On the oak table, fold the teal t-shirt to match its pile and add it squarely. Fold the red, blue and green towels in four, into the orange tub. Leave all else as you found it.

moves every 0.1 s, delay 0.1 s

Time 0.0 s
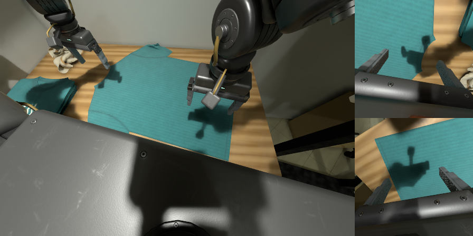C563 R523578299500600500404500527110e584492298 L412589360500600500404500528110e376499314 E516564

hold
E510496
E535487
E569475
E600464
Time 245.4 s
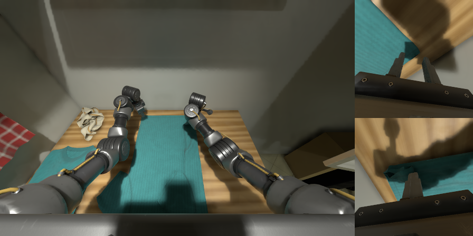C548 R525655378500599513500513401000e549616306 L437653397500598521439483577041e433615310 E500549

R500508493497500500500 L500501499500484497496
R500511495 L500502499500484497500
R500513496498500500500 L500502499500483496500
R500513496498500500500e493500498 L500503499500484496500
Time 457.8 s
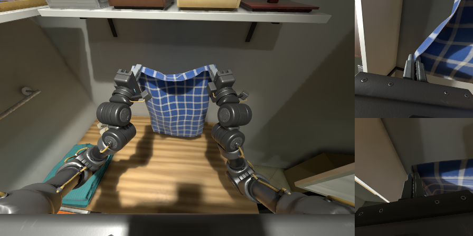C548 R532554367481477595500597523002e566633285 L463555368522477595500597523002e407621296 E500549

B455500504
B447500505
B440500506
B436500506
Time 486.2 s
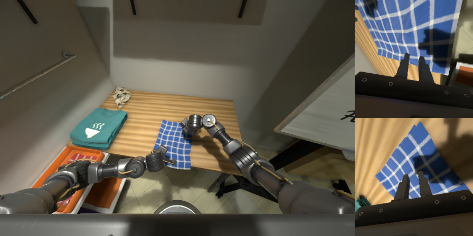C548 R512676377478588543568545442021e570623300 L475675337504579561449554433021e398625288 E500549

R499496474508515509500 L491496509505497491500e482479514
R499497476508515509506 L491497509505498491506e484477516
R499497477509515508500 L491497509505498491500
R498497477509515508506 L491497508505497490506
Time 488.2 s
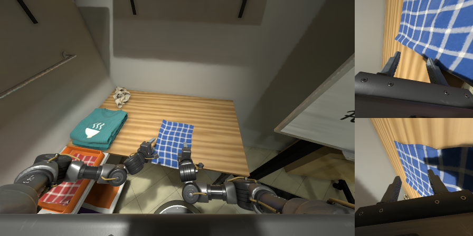C548 R510674342499553585492585448060e571639274 L461674350527552581492585448060e382613290 E500549

B484500500
B469500500
B456500500
B449500500
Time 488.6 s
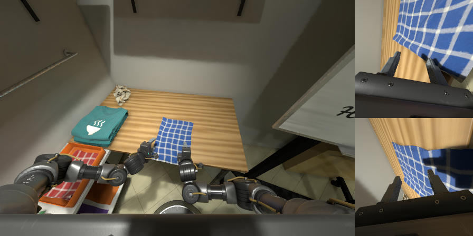C548 R510674342499553585492584447060e570639274 L461675349527553580492585447060e382613290 E500549

B448500500
B453500501
B463500500
B479500500
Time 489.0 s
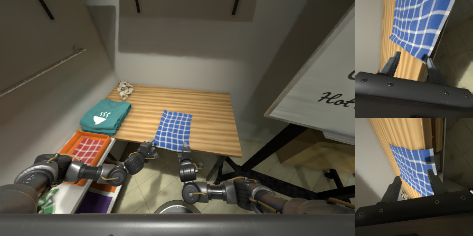C548 R510674343499552585492585448060e570640277 L461674351527552581492585448060e382613293 E500549

hold
hold
hold
hold
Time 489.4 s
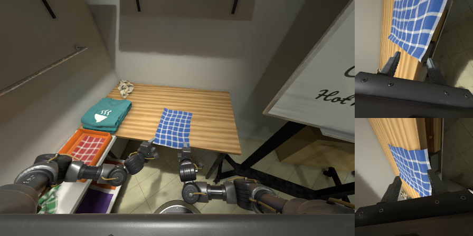C548 R510674342499553585492585447060e570639273 L461674350527552581492585448060e382613289 E500549

hold
R498504499 L500504499
R497512503500500500504e497503493 L500511501500500500504
R495520505e496506487 L501519504
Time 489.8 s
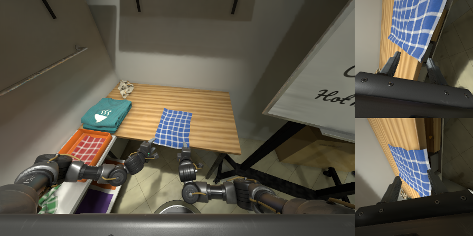C548 R510675343499552585492585448060e570640274 L461675351527552581492585448060e382614290 E500549

R495524505500500500505e495506484 L501523505500500500505
R497524505 L501524505
R499522506 L501522506
R501519510 L502519510
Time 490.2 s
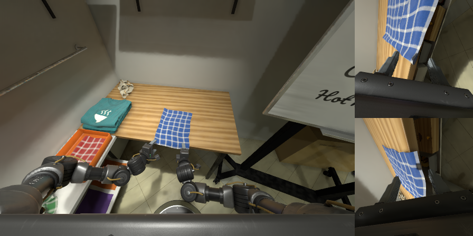C548 R508684345500552585492585448065e568642269 L462684352527552581492585448065e386617289 E500549

R502515514 L503514514
R503508518 L503508518e508506499
R503503520 L503503520e506506497
R503500517 L502500516e505506497
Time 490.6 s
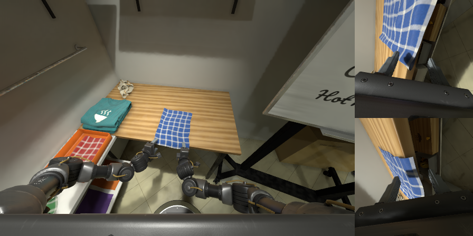C548 R509689351500552585492585448065e567641270 L463689358527552581492585448065e390619289 E500549

R502499512500499500489 L501499513500499500489e503503499
R501495505 L501496505
R500492500500500500475 L500492500500500500475
R500490497 L499489497
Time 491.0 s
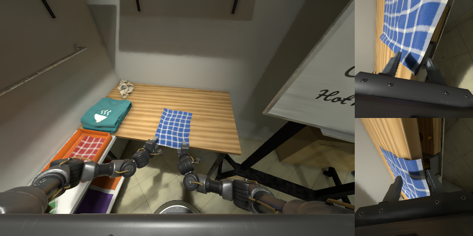C548 R510688355499552585492585448047e568640273 L463688362527552581492585448049e391621288 E500549

R500490496500500500485 L499490496500500500484
R499491497 L499491497
R500492498500500500488 L500492498500500500488
hold
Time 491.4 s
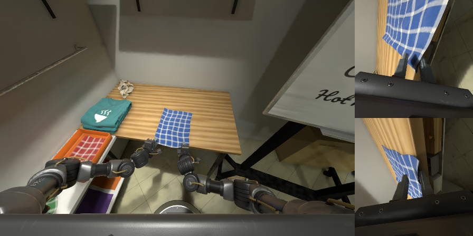C548 R510684354499552585492585448019e569640273 L463684361527552581492585448019e389619288 E500549

R500499500500500500486 L500500500500500500486
R500503499 L500503499
R500504498 L500504498
R500503498 L500503498
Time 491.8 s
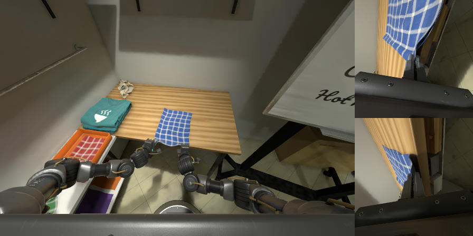C548 R510684354499552585492585448003e569640273 L463684361527552581492585448003e388619288 E500549

hold
L500501499
hold
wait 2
R502492502501500500500 L501492501
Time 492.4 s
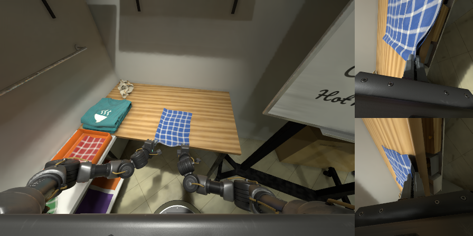C548 R510685353499552585492585448003e569640273 L463685361527552581492585448003e389620288 E500549

R504483504 L503483503501500500500
R506472507502500500500 L505472505502499500500e496492507
R507466509503499500500 L507465506503499500500e496490509
R507463510503499500500 L508462506503499500500e497490509
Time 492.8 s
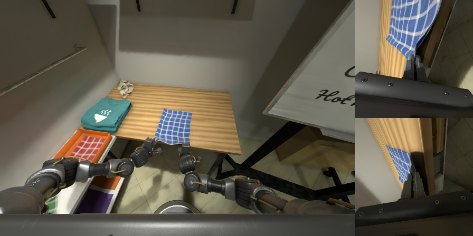C548 R511679355499551586492586449003e571639274 L464679361526551582492586449003e387618289 E500549

R508462510503499499500 L508462506503499500500e498492508
R507461510504499499500 L507461506504499499500e499493508
R507461510505499500500e503498503 L507460506505499499500e501494508
R507462510505499500500e499503493 L507461506505498500500e503495508
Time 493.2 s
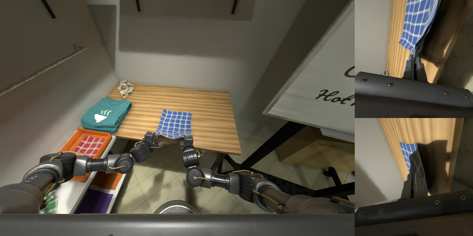C548 R514663359497548588494588452003e575636280 L467664364525548584493588452003e386614292 E500549

R507461509505499500500e496506488 L507461506505498500500e505496509
R507460509505499499500e493506489 L507461506505498500500e506496509
R507461509505499499500e492506490 L507461506505498499500e507496510
R507461509506498499500e493504494 L507461506505498499500e510498510
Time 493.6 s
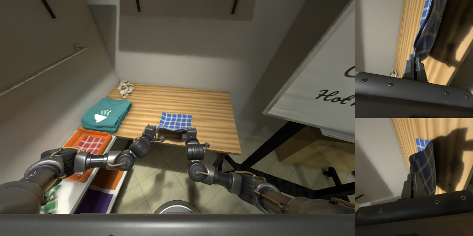C548 R517648362496542591495590458003e574638276 L469648366524542588494591458003e388612296 E500549

R507461509507498500500e495503496 L507461506506498500500e513500510
R507459509507498500500e497500502 L507459506507498500500e517501511
R507460509507498500500e500496509 L507461505507497500500e519503510
R507460508507498499500e503493513 L507461505507497499500e522507507
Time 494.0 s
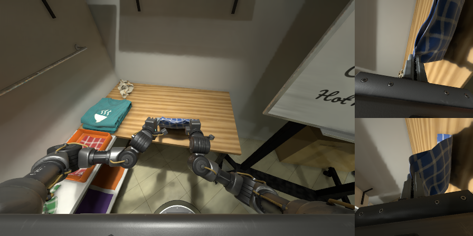C548 R520632366494535594496594465003e572639275 L472632368522535591496594465003e392611300 E500549

R506460508507498499500 L506460506507497499500e525515500
R505459507507498500500 L505460505507497499500e529522494
R505459506508497500500 L504460504508497500500e533526490
R505458504509497499500 L503458503509497500500e536526488
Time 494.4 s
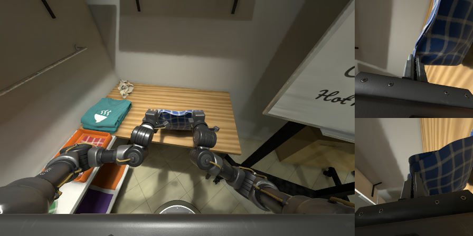C548 R522616369491526596498596474003e573636281 L475616370519527594498596473003e401616301 E500549

R505460504509497499500 L502460503509497500500e537524487
R504467503507498500500 L501467502508497499500e532519488
R502477502505499500500 L500477501506497499500e525514490
R500487501 L500487500e515508494
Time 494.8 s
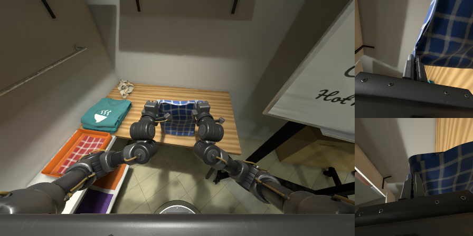C548 R524601371487516598500599484003e575633286 L476601371516517597499599483003e415625296 E500549

Le506504498
hold
hold
hold
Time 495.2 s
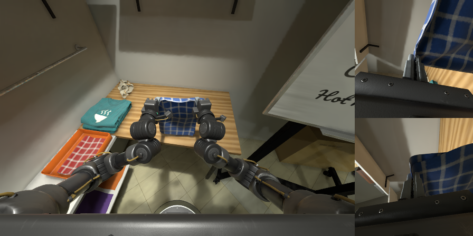C548 R524597371487514598500599486003e575632287 L476598371515514598500599486003e419627295 E500549

hold
hold
R500496499e503496500 L499496500e499496499
R500488500e503488500 L499488500e499488499
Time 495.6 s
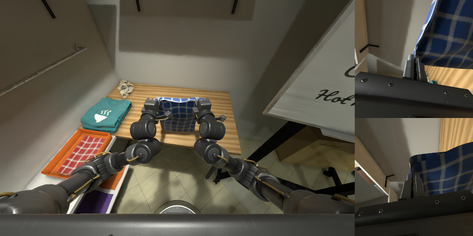C548 R524597371487514598500599486003e575632287 L476597371515514598500599486003e419627295 E500549

R500479500e502480500 L500480500e499480500
R500475499e500477500 L500475499e500477500
R500475499e500476500 L500475499e500476500
R500480499e502479499 L500479499e499479499
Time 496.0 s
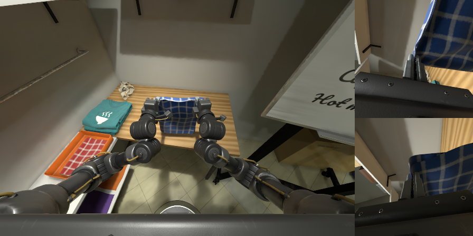C548 R524597371487513598500599486003e575632287 L476597372515514598500599486003e419627295 E500549

R500488500e503487499 L500488500e498486499
Re502495499
hold
hold
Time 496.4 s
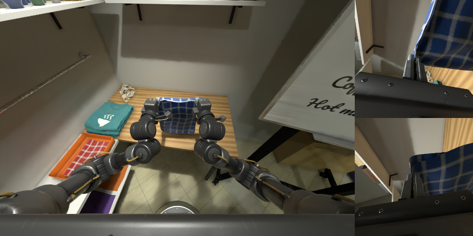C548 R524598371487514598500599486003e576632287 L476598371514514598500599486003e418627295 E500549

hold
hold
hold
hold
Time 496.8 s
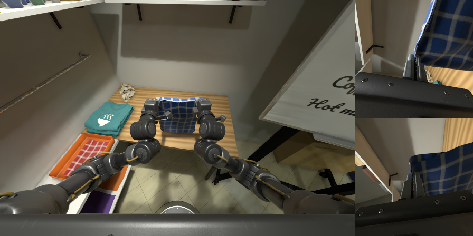C548 R524598371487514598500599486003e576632287 L476598371514514598500599486003e418627295 E500549

hold
hold
hold
hold
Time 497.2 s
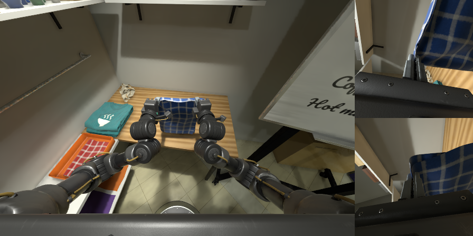C548 R524598371487514598500599486003e576632287 L476598371514514598500599486003e418627295 E500549

hold
hold
hold
hold
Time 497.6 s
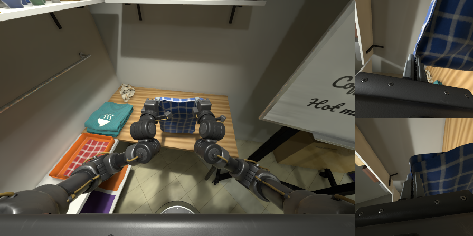C548 R524598371487514598500599486003e576632287 L476598371514514598500599486003e418627295 E500549

hold
B506500498
B515500494
B526500489
B536499485
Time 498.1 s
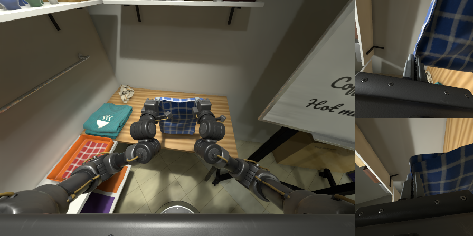C548 R524597371487513598500599487003e575632288 L476597372515513598500599487003e418627295 E500549

B545499481
L501501503 B553499479
R501500501 L502500501 B559499477
B563499474
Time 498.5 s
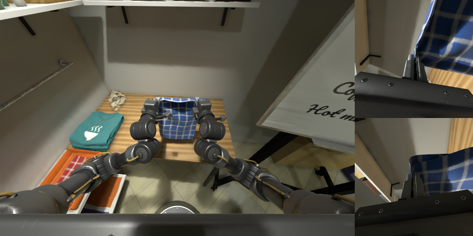C548 R524598371487514598500599486003e575632285 L476598371514514598500599486003e418627291 E500549

B566498473
B567498472
B566498474
B561499476
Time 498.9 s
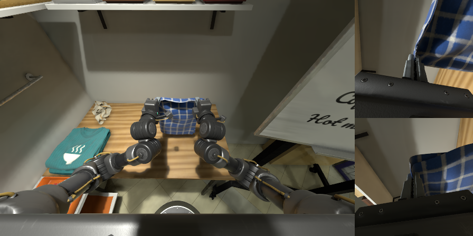C548 R524598371487514598500599486003e575632284 L476598371514514598500599486003e418627290 E500549

B557499478
B550499479
B541499482
L499498497 B533499487
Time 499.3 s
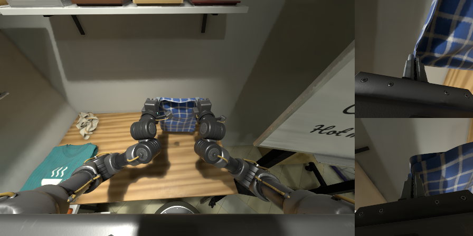C548 R524598371487514598500599486003e575632285 L476598371514514598500599486003e419627291 E500549

B523500492
R499498497 B512500497
B503500500
B499500505
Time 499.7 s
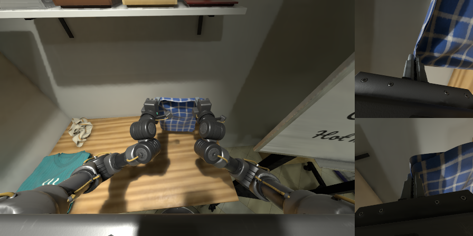C548 R524598371487514598500599486003e575632286 L476598371514514598500599486003e419627293 E500549

B499500512
B500500519
B501500525
R498501502 B501500531
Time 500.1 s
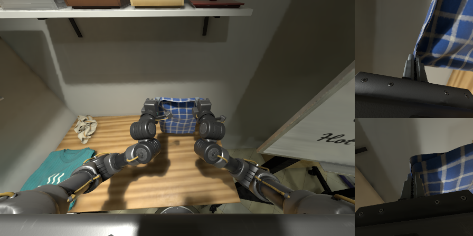C548 R524598371487513598500599486003e576632287 L475598371514514598500599486003e419627296 E500549

L498500500 B501500537
B501500543
B501500548
R499500500500499500500 B502500552
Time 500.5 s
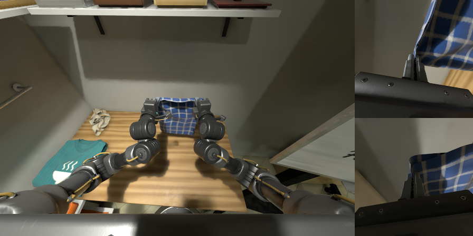C548 R524598371487514598500599486003e576632286 L475598371514514598500599486003e420627296 E500549

B502500557
B502500562
B502500566
L498499498 B502500570
